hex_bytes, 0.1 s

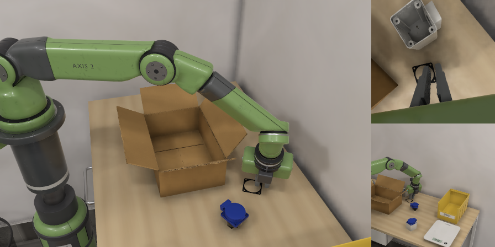R 197 679 630, 7 96 28, 97 0 -25, 13. Camera 682, 0 61 80, 100 0 0

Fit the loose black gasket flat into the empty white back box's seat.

7FC7FC810800800800DFF
